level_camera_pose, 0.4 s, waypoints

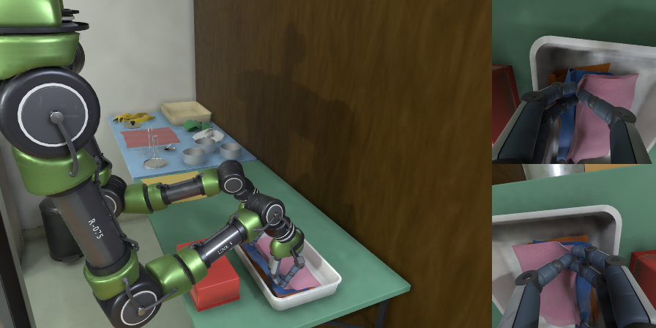R 118 677 791, -1 100 -1, -92 -1 -40, 0, tips 0 -9 142, 12 4 143, -12 -5 144. L 34 679 972, -1 100 -1, 92 2 40, 0, tips 0 14 143, 12 -4 143, -12 1 146. Base. Camera 1523, 1 40 92, 100 -3 0
R530669448499600499408499460000t500500500i500500500m500500500 L509670493499600499592502540000t500500500i500500500m500500500 B500500500

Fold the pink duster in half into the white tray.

R529669448499600499408499460002t500494503i500510503m500516503 L509670493499600499592502540003t500501501i500490503m500487500
